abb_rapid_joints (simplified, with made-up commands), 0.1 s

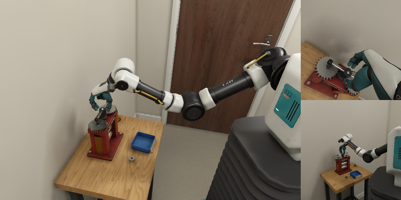R joints 50 8 73 -5 -85 15, 653 -329 236, 0 0 -100, 94 -35 0, 38, tips 15 20 124, 23 74 125, 6 74 125, -10 40 66, -22 39 60. Torso joints 344. Base. Camera 580 413 789, -15 -81 -57, -99 16 4
MoveAbsJ [49.7,7.8,73.0,-4.8,-85.1,15.2], v10, fine, tool0;
g_MoveTo 38.3;
Set_thumb [14.9,20.3,124.4];
Set_index [23.3,73.5,125.2];
Set_middle [6.4,73.7,125.3];
Set_ring [-10.2,40.1,65.9];
Set_little [-21.8,38.7,59.8];
Set_torso [344.2];
Set_base [0.0,0.0,0.0];

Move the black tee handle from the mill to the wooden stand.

MoveAbsJ [49.1,7.8,72.8,-4.8,-84.1,15.3], v60, fine, tool0;
g_MoveTo 23.7;
Set_thumb [14.9,25.3,124.4];
Set_index [23.3,63.6,125.2];
Set_middle [6.4,63.7,125.3];
Set_ring [-10.3,40.7,65.8];
Set_little [-21.5,38.7,59.9];
Set_base [0.0,-0.1,0.0];
